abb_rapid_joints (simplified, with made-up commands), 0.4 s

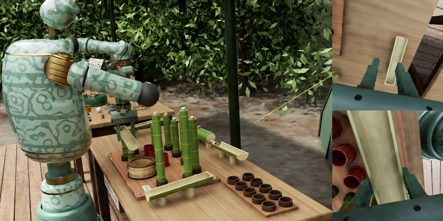R joints 73 14 -98 114 99 -105 45, 302 -5 137, -2 0 -100, -100 0 2, 53. L joints 122 71 -121 110 125 -97 69, 420 382 285, 0 0 -100, -5 100 0, 32. Torso joints 373. Base. Camera -51 -1723 660, 30 93 -23, 94 -32 -8
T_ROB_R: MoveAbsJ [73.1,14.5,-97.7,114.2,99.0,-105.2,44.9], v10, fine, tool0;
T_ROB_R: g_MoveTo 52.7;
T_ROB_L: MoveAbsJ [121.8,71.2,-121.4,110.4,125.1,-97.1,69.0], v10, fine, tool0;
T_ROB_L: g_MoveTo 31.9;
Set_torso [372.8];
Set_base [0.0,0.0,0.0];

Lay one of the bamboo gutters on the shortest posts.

T_ROB_R: MoveAbsJ [71.5,14.5,-98.2,112.9,96.8,-104.3,43.4], v30, fine, tool0;
T_ROB_R: g_MoveTo 42.9;
T_ROB_L: MoveAbsJ [121.7,71.0,-121.4,110.2,125.1,-97.0,68.9], v10, fine, tool0;
Set_base [-0.1,-0.1,0.0];
